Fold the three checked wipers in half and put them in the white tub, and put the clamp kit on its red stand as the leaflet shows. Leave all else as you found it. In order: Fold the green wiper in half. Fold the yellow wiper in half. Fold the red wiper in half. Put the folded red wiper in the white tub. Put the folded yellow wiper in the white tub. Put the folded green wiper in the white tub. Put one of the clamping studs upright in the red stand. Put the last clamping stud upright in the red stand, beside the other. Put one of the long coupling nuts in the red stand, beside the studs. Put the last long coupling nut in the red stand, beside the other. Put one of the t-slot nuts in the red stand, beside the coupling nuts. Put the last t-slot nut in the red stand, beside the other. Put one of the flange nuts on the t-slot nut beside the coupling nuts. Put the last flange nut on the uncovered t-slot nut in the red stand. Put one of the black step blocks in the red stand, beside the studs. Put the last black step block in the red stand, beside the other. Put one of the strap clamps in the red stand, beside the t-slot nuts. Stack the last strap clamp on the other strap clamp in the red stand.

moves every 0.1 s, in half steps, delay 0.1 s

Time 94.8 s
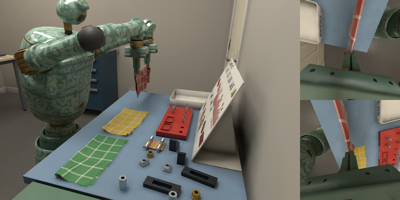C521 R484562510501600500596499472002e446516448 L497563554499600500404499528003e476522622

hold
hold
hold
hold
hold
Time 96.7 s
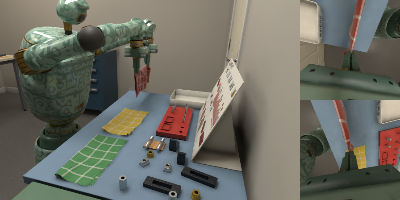C521 R484562510501600500596499472002e446516448 L497563554499600500404499528003e476522622

B500510492
B500516488
B500521484
B501526479
B501531474
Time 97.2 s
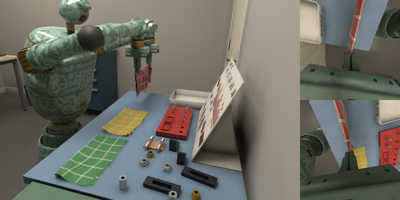C521 R485562513501600500595499468002e445516452 L499563555499600500405499532003e481522624

B501537470
B502542467
B502546463
B502549461
B502553457
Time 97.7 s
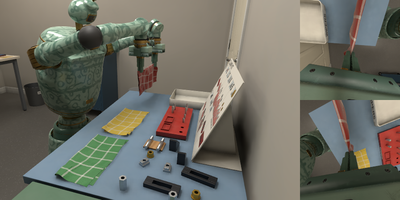C521 R489562518501600499590499456002e442516462 L509563559499600500410499543003e497522629

B503556455
B503560452
L501500502500502500500 B503561451
B503562450
B503564448
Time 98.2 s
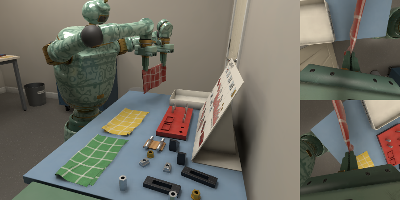C521 R495562526501600499581499441002e439516478 L522563563499600500419499559003e522522633

B503565448
B503565448
B504565448
B504564448
B503563450
